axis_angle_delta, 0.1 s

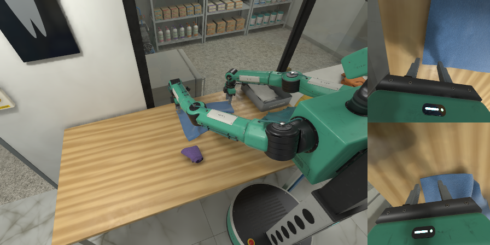R 726 69 30, -9 1 -100, -98 17 9, 48. L 755 453 27, -9 -1 -100, -100 0 9, 47. Base. Camera -215 689 990, 64 -18 -74, -30 -95 -2

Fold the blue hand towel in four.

right position: -0.1 0.1 -0.1
left position: 0.0 0.1 -0.1; rotation: 0.00 -0.99 0.14 0.2
base: 0.0 0.0 0.0
